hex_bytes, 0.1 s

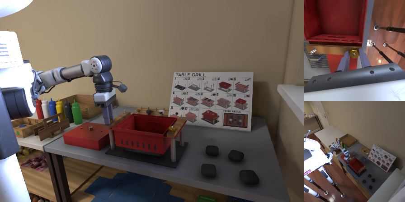R -194 276 725, 1 100 1, -14 1 -99, 30. Base. Camera 423, -2 28 96, 100 6 0

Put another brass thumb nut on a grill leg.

800800800800800800AA3800800800
